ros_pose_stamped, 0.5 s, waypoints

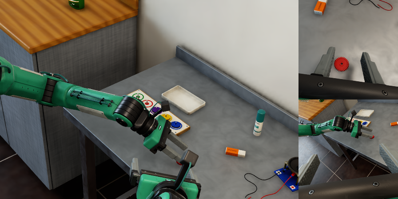R 590 -51 334, -12 92 -37, 98 5 -20, 110. L 640 311 47, 79 -12 -60, -15 -99 0, 48. Camera 598 -798 1093, -4 79 -61, 100 8 3
right_pose: {position: {x: 0.5903, y: -0.0509, z: 0.3341}, orientation: {x: -0.611, y: -0.560, z: -0.320, w: 0.459}}
right_gripper: {position: 0.1100}
left_pose: {position: {x: 0.6404, y: 0.3110, z: 0.0468}, orientation: {x: 0.891, y: -0.068, z: 0.448, w: 0.033}}
left_gripper: {position: 0.0478}

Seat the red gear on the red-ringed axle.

right_pose: {position: {x: 0.5907, y: -0.0508, z: 0.3340}, orientation: {x: -0.611, y: -0.560, z: -0.321, w: 0.459}}
left_pose: {position: {x: 0.6398, y: 0.3192, z: 0.0155}, orientation: {x: 0.891, y: -0.068, z: 0.448, w: 0.033}}
